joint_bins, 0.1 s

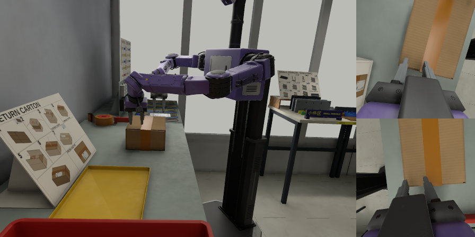R joints 93 71 70 130 -76 -61 -2, 401 -160 144, 11 41 -90, 96 -27 0, 40. L joints 75 22 99 67 -55 -91 -37, 574 25 141, -12 -41 -91, -96 26 1, 40. Torso joints 822. Base. Camera 825 1063 438, -39 -88 -25, -92 39 5

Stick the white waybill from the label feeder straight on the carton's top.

131 129 130 130 133 124 129 109 130 131 129 131 131 125 130 109 128 128 128 128
